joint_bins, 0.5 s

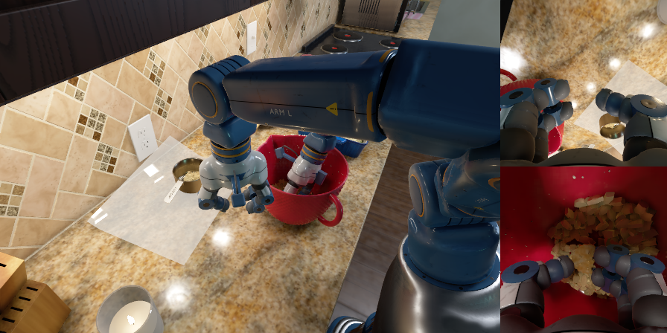R joints -77 84 8 52 12 58 82, 53 458 954, -34 16 -93, 93 -10 -35, 19, tips 0 -22 107, 15 20 109, -15 20 109. L joints 22 -47 -63 112 -43 75 -127, -150 495 1108, 3 -4 -100, -66 75 -5, 26, tips 0 25 108, 15 -24 110, -15 -23 109. Torso joints 213. Camera -435 306 1491, 65 37 -66, 50 -86 1

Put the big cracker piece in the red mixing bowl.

128 128 128 128 128 128 128 64 128 127 128 128 130 128 128 129 128 128 128 128 128 128 128 128 58 128 128 128 128 128 128 128 128 128 128
